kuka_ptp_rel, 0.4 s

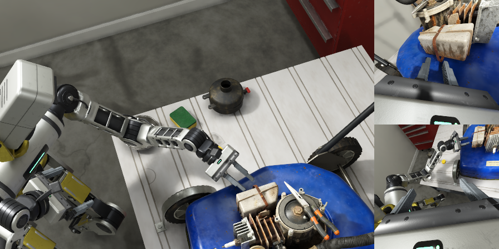R joints 97 40 -37 109 -60 89 21, 327 -69 550, 11 76 -64, 92 -32 -23, 110. L joints 33 19 -4 91 27 -55 145, 663 271 250, 92 -16 -37, -33 -82 -46, 30. Torso joints 258. Camera 966 -480 1823, -30 46 -83, 89 45 -7

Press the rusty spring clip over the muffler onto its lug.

L: PTP_REL {A1 2.77, A2 1.10, A3 6.57, A4 -12.75, A5 31.18, A6 0.54, A7 -12.89}
